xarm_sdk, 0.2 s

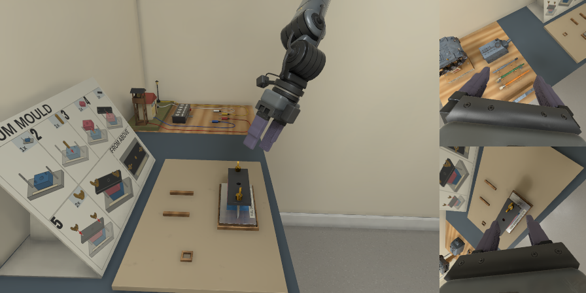R 315 -265 154, 41 16 -90, -64 -65 -41, 57. L 358 389 249, 57 -35 -74, -64 -75 -14, 94. Base. Camera 396 308 432, 2 -89 -45, -100 -3 2
right.set_servo_cartesian([314.5, -265.4, 153.6, -155.4, -9.6, -49.2])
right.set_gripper_position(514)
left.set_servo_cartesian([358.3, 389.0, 248.5, -169.4, -41.2, -47.5])
left.set_gripper_position(850)
base.move(0.0, 0.0, 0.0)

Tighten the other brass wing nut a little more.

right.set_servo_cartesian([305.0, -264.9, 157.1, -152.5, -18.8, -36.5])
left.set_servo_cartesian([358.4, 388.9, 248.5, -169.4, -41.2, -47.5])
